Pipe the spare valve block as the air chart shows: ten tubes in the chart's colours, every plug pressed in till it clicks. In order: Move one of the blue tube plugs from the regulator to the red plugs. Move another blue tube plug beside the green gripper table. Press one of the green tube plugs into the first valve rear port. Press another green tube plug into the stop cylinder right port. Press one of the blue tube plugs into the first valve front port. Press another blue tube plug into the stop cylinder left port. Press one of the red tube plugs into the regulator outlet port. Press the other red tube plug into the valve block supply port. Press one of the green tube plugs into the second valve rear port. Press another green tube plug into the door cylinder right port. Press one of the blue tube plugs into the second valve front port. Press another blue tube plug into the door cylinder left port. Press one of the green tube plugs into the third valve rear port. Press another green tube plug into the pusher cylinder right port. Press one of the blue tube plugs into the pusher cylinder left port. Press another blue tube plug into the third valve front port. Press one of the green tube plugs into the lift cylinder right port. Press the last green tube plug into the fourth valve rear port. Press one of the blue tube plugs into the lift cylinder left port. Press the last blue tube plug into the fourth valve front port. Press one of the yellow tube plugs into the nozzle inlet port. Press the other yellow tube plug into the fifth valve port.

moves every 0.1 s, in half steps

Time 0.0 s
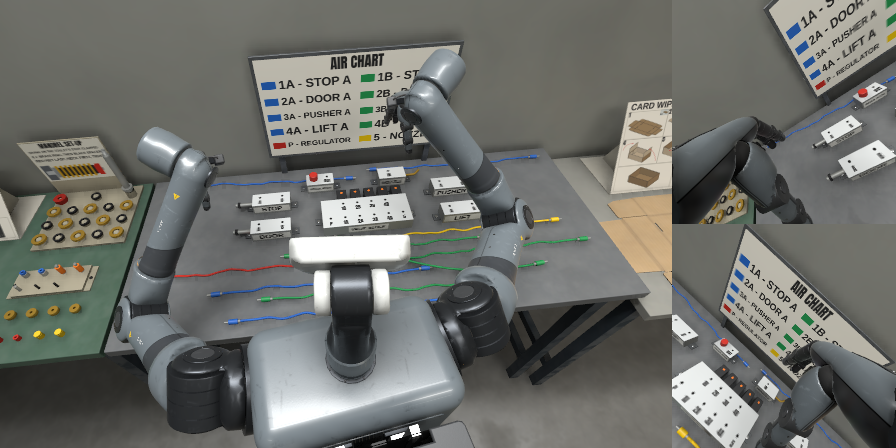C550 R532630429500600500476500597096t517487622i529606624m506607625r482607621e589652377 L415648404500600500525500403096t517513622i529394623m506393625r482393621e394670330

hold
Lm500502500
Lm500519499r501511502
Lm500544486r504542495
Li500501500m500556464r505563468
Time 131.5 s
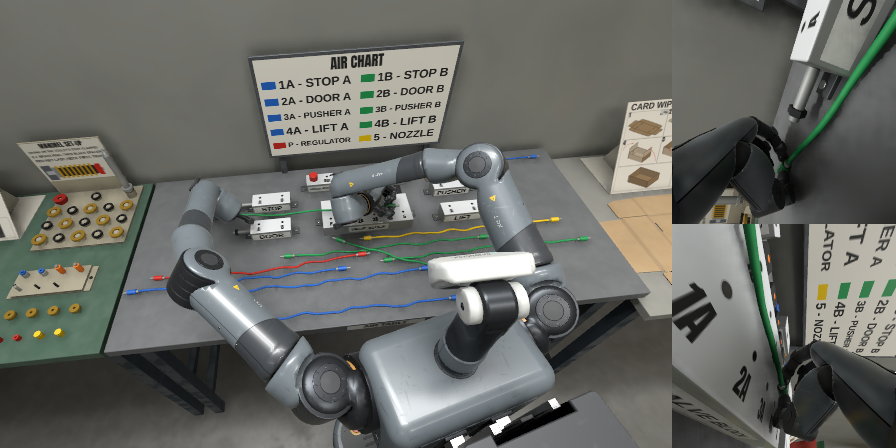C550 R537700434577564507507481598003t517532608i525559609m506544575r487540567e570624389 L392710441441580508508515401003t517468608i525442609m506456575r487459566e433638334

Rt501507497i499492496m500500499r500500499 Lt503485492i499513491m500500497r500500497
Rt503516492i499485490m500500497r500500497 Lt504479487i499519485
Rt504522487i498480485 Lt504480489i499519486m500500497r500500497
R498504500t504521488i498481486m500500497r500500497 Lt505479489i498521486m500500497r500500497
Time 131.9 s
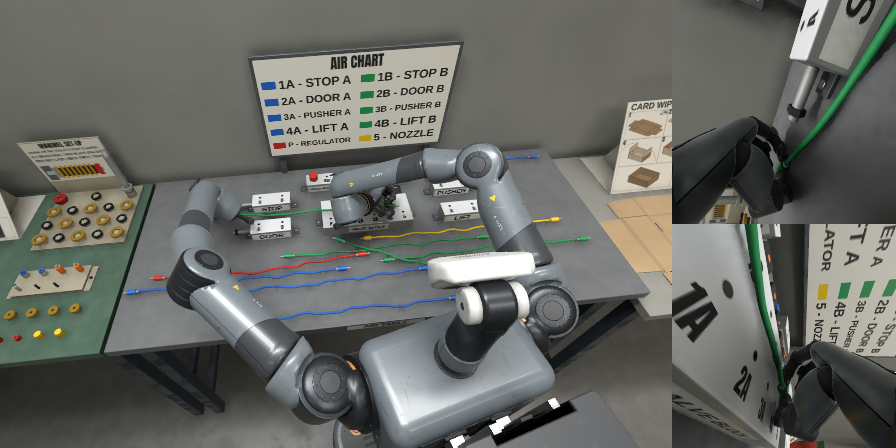C550 R537700434577564507507481598001t517533607i525558608m506544573r487540565e570624389 L392710441441580508508515401000t515466606i525442608m506456572r487459564e433638334

R498500500498500504500t504522488i498479486m500500497r500500497 L502502498498500496500m500500497
R496494500497500512500t505522488m500500497r500500497 L504496498501494484500i498521485m500500497r500500497
R494488500499502520500i498479485m500500497r500500497 L504490498508482467500m500500497r500500497
R494482500498504524500t507518491i499482487m500500497r500500497 L504484498511474455500t507481490i499520485m500500497
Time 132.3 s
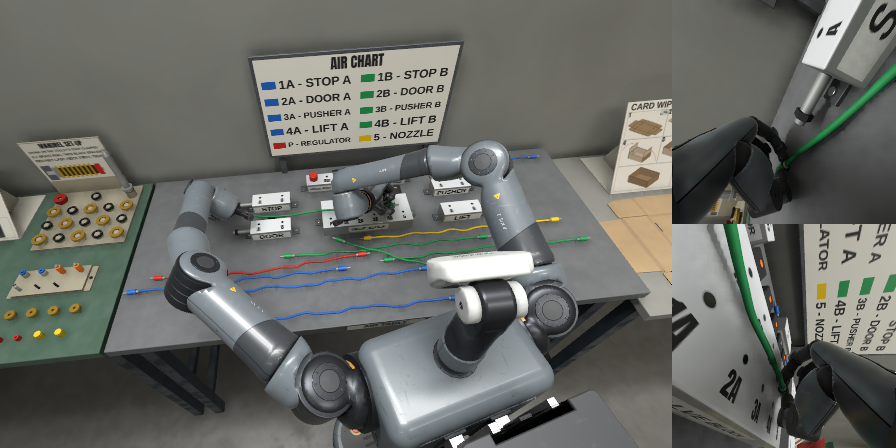C550 R536699434573568506508483598000t513535607i525557610m506544569r487540561e573622389 L392710441448585507513515402000t515465606i525443609m506456568r487459560e431639333

R496482500498504524500t507513494i499486490m500500497 L504480498511472453500t506485493i499517488m500500497r500499497
R496486500498504524500t507508496i499489493m500500497r500501497 L502484498509474455500t506483491i498519486m500500497
R498488502498506524500m500500497 L502488498509474457500i499518486m500500497
R496488502498506524500m500500497 L502490498507474458500t506488494i499515489r500499498
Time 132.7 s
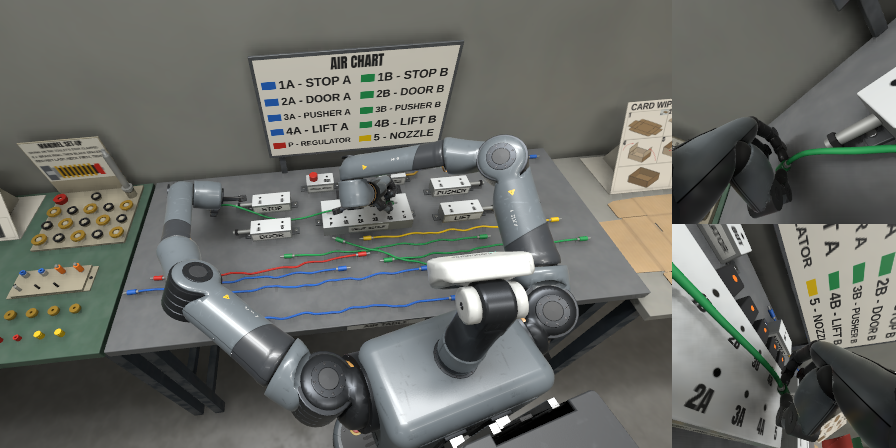C550 R534697433559580503514486598000t515534607i525557610m506544566r487541558e581620390 L394707440478597506537514408000t515465606i525443609m506456565r487458557e429643331

R498486500496506524500i499490493m500501498r500501499 L502488498503476458500t505492497i499511493m500499498
R498486500498506526500 L504486498501478458500r500499499
R498486500498506528500 L504486500501478458500i499511492m500499500
R494482500498506534500 L508482499499478452500
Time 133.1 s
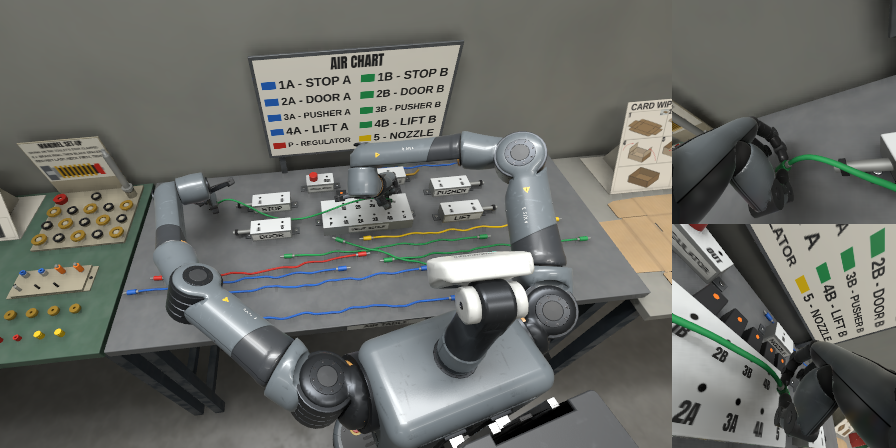C550 R533694433541591499521492597001t516534607i525557609m506545563r487542556e589619390 L396704440512599508558499418000t516466607i525443609m506455562r486457556e428648332

R488470501497506544500 L512470497496476442500
R478462498498504552500 L521460493497480438500
R470460494500502552500t503511495i499489493r500501500 L525456488500488444500
R463468487503502548500t503510496 L524460478507498460500
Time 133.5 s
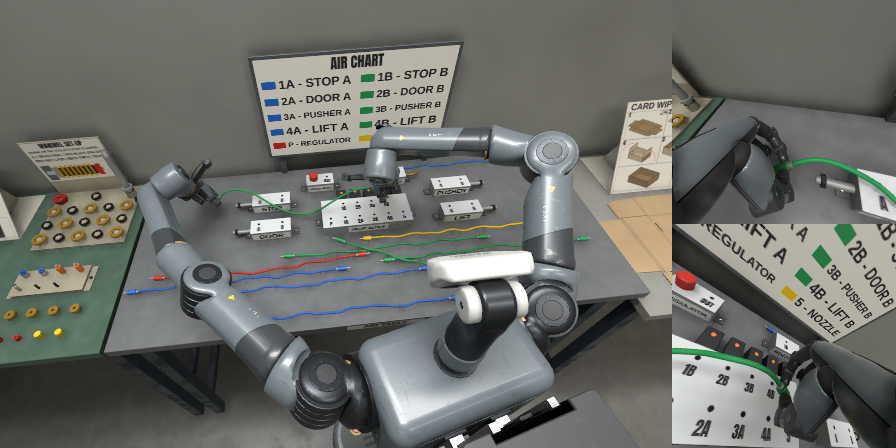C550 R527687433506600497525501597001t516534607i525557609m506545563r486542556e602618388 L401696439551585511562472427001t517466607i525443609m506455563r486457556e431653336

R451478480505504546500 L519468465516510479500t503489495i499512491r500500501
R444490474507506543500 L513478455525514494500t503486494i499514490e447478406
R440498468509508539500i499490493 L512484447530512502500t504484493i499516488e448480388
R440502466510510535500 L512488441530504506500t504482491i499518486e456488383
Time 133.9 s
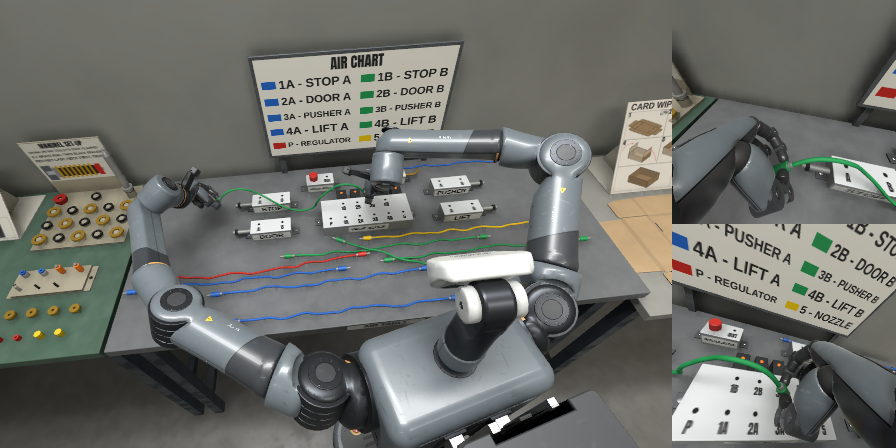C550 R514684428475597502528505596001t516534607i525557609m506545563r486543556e606619388 L405690430559579519554480418000t517466607i525443609m506455563r486457556e421649318

R440504466508510533500 L512488439530498506500t505480489i499520484e468492385
R438504463506512532500 L512488439524486498500t505479489i498521483e482484390
R436506463506512532500e464496503 L515490437517470483500
R436506463504512530500e456494503 L515492437512458475500t505481490i499520484
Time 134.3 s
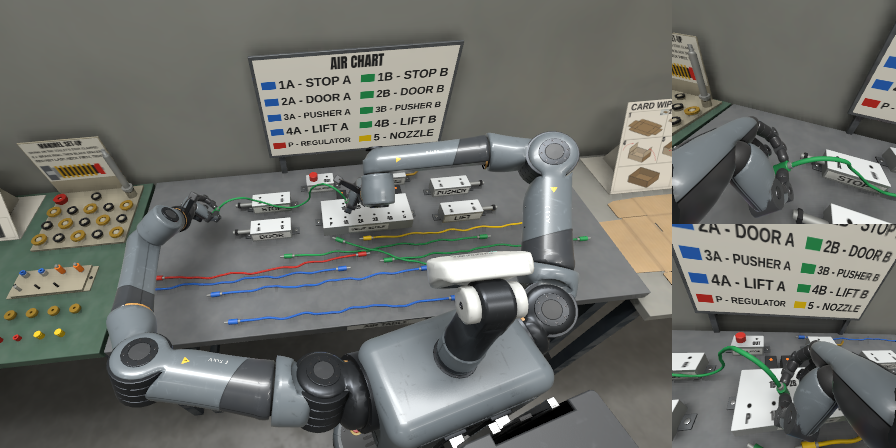C550 R500685420453588510534508594001t516533607i525557609m506545563r486543556e600619389 L408688418556573540563493423000t516465607i525443609m506455563r486457557e417646294

R436504463504512528500t504512494i499488492e454498505 L515492437508454473500t505486493i499516488m500500499r500499499
R442504468502512526500t504515493i499486490 L514490443508458475500t504490496i499513491r500499498
R452504472500510522500t505517491i499484488 L513492453506466478500t503493497i499511492r500500499
R463502479501508516500t505519490i499482487 L511494465503474482500
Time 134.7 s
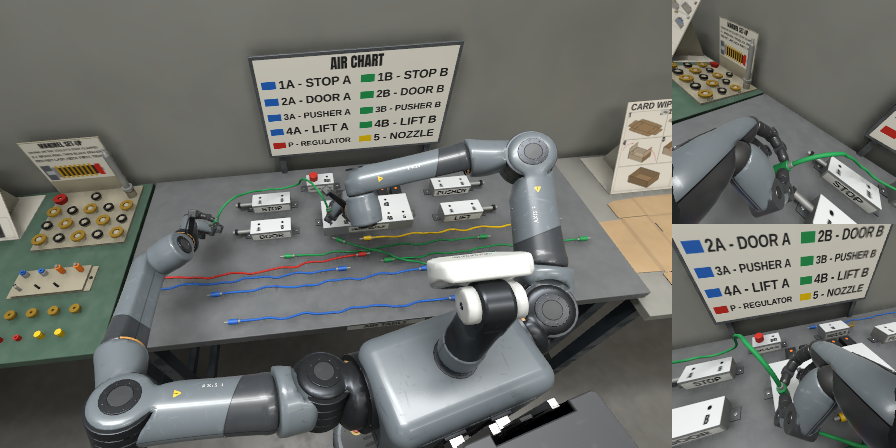C550 R487686413438577515540514591001t516534607i525557609m506545563r486543556e590619390 L410685406552559561582484445000t517466607i525443609m506455562r486456555e419640277

R475502486501504512500t505521488i498480485 L506496478501482488500t503490496i499513491m500500501
R486500493t505521489 L503500488500490494500t502492497i499511493r500500501
R496500498500500502500t505517492i499484489m500501499r500500499 L502500496
Rt505512495i499487492m500501498r500501498
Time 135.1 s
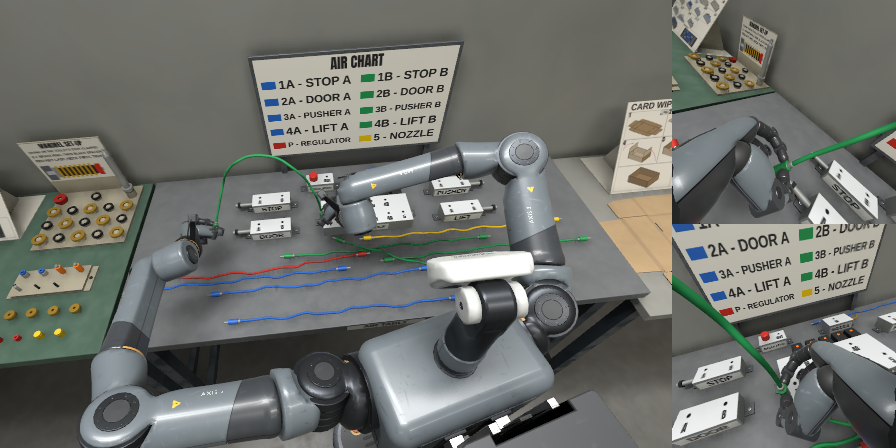C550 R484686411434574517541516590000t515534607i525557609m506545563r486543556e587619390 L411685403550556566586480452001t517466607i525444609m506455563r486457556e421638274

Rt506509496i499489492m500501499r500501499 L500500500498502500500
hold
Rm500500501r500500501
hold
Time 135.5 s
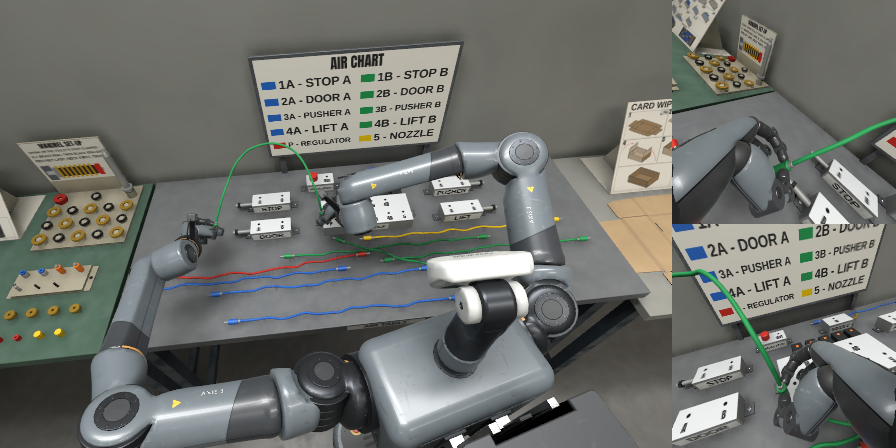C550 R484686411434574517541516590002t517533607i525557609m506546562r486544555e587619390 L411685403551556565585479452001t517466607i525444609m506455563r486457556e420639274

hold
hold
hold
hold
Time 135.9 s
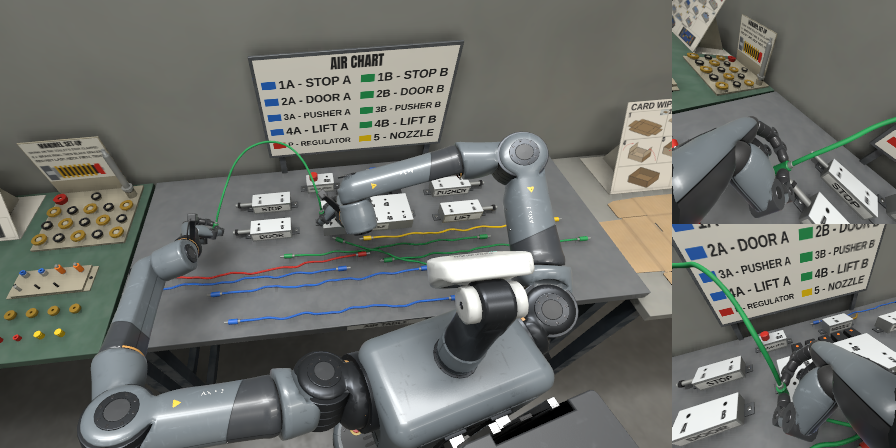C550 R484686411434574517541516590002t518533608i525557609m506546563r486544556e587619390 L411685403551556565585479452001t517466607i525444609m506455563r486457556e420639274

hold
hold
hold
hold
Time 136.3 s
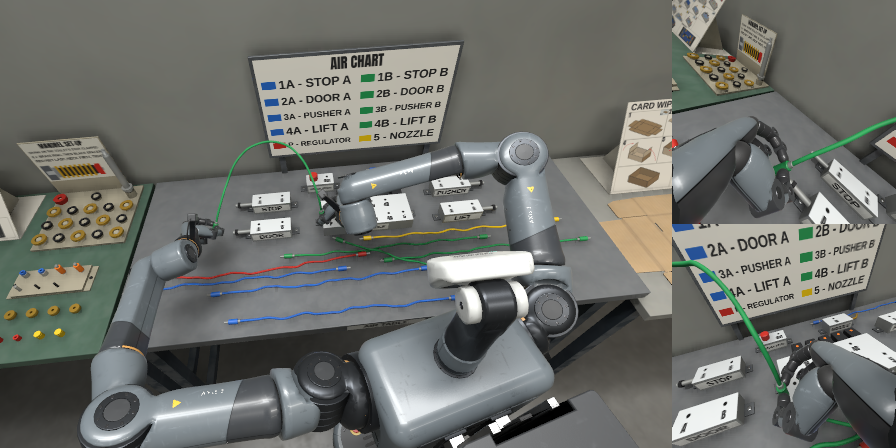C550 R484686411434574517541516590002t518533608i525557609m506546563r486544556e587619390 L411685403551556565585479452001t517466607i525444609m506455563r486457556e420639274

hold
hold
hold
hold
